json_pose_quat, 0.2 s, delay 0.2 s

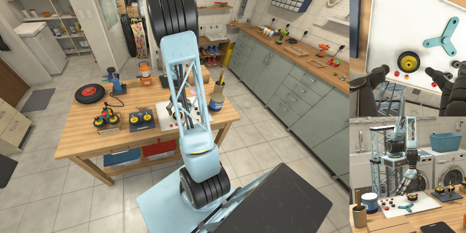R 568 -249 969, 0 1 -100, -7 -100 -1, 93, tips 0 -60 176, 30 124 157, 0 57 178, -30 124 158. Camera 4 159 1711, 54 -36 -76, -56 -83 0
{"arm": {"position": [0.568, -0.249, 0.969], "rotation": [0.004, -0.999, 0.036, 0.001], "gripper": 0.093, "thumb": [0.000, -0.060, 0.176], "index": [0.030, 0.124, 0.157], "middle": [0.000, 0.057, 0.178], "ring": [-0.030, 0.124, 0.158]}}

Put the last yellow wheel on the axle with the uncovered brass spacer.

{"arm": {"position": [0.567, -0.253, 0.957], "rotation": [0.000, -0.999, 0.041, -0.002], "gripper": 0.094, "thumb": [0.000, -0.059, 0.176], "index": [0.030, 0.125, 0.157], "ring": [-0.030, 0.126, 0.156]}}
